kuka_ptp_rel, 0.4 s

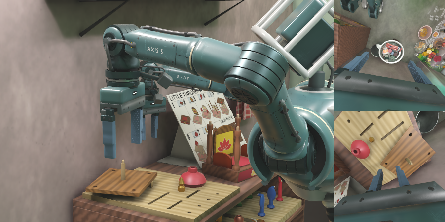R joints 96 34 -83 69 -89 101 -112, 567 -229 971, 0 0 -100, 52 85 0, 36. L joints -1 127 18 103 129 -95 21, 357 381 1113, 0 0 -100, 0 100 0, 110. Torso joints 317. Base. Camera -118 1357 1403, 36 -91 -20, -93 -37 0

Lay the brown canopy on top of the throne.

R: PTP_REL {A1 -1.23, A2 -13.48, A3 -1.35, A4 -19.69, A5 -2.00, A6 -2.89, A7 -13.63}
